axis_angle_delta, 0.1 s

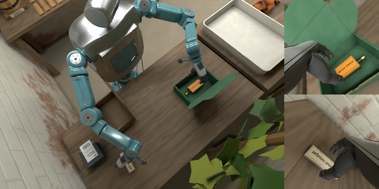R 571 -450 819, 0 2 -100, -22 -97 -2, 67, tips 15 6 124, 21 88 126, 4 88 125. L 542 232 918, -2 0 -100, -99 14 2, 63, tips 15 -8 125, 21 -86 125, 4 -86 125. Base. Camera 720 -283 1927, -33 18 -93, 70 70 -11

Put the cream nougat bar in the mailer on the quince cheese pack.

right position: 0.0 0.0 -1.9; rotation: -0.34 -0.92 0.20 0.2; gripper: 6.8; thumb: 0.0 0.0 0.0; index: 0.0 0.0 0.0; middle: 0.0 0.0 0.0
left position: 0.0 0.0 0.0; gripper: 6.3; thumb: 0.0 0.1 0.0; index: 0.0 0.0 0.0; middle: 0.0 0.0 0.0
